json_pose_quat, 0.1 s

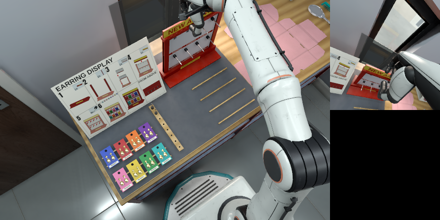R 710 -210 387, 2 -1 -100, 97 -23 2, 19, tips 24 41 153, 23 99 163, 9 62 105, -14 57 94, -30 55 85. Base. Camera 259 200 1096, 30 -20 -93, -56 -83 0
{"arm": {"position": [0.710, -0.210, 0.387], "rotation": [0.008, 0.786, 0.619, 0.005], "gripper": 0.019, "thumb": [0.024, 0.041, 0.153], "index": [0.023, 0.099, 0.163], "middle": [0.009, 0.062, 0.105], "ring": [-0.014, 0.057, 0.094], "little": [-0.030, 0.055, 0.085]}, "base": [0.000, 0.000, 0.000]}

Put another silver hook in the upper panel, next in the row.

{"arm": {"position": [0.689, -0.178, 0.375], "rotation": [0.010, 0.824, 0.567, -0.001], "gripper": 0.021, "thumb": [0.023, 0.037, 0.155], "index": [0.024, 0.096, 0.157]}}
